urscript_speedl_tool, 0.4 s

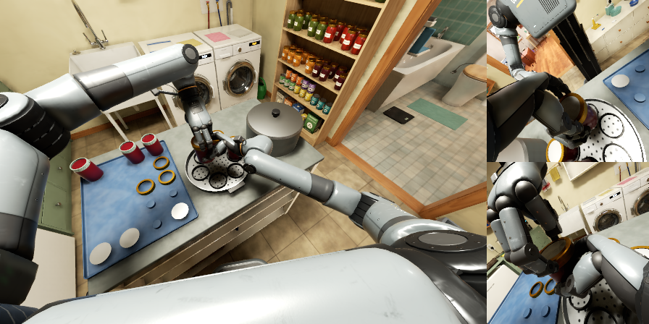R -150 475 399, -87 41 -28, -31 0 95, 59, tips 18 9 124, 27 84 125, 6 86 124, -14 43 56. L -150 413 400, -2 100 0, -53 -1 85, 64, tips 20 -7 124, 27 -88 125, 6 -87 124, -14 -43 56. Camera 643, 0 81 59, 100 0 0

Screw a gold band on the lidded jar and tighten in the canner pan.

speedl(in_tool([-0.002, -0.001, -0.002, 0.00, 0.00, 0.00]), a=5) # right
rq_move(95) # right
set_thumb([-0.002, -0.073, 0.010]) # right
set_index([0.003, 0.032, 0.002]) # right
set_middle([0.000, 0.035, 0.004]) # right
set_ring([0.000, 0.000, 0.000]) # right
speedl(in_tool([0.000, 0.000, 0.000, 0.00, 0.00, 0.00]), a=5) # left
rq_move(123) # left
set_thumb([0.000, 0.005, 0.002]) # left
set_index([0.000, -0.003, 0.000]) # left
set_middle([0.000, -0.003, -0.001]) # left
set_ring([0.000, 0.000, 0.000]) # left
